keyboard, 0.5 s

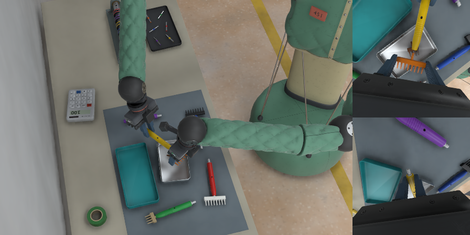R -129 1492 954, 20 97 -16, 65 0 76, 17. L -22 1491 862, -19 97 17, 65 0 76, 71. Camera 1555, -2 83 56, 100 2 0

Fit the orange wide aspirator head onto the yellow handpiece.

R> x17 L> a1 f1 w2 j1 x10
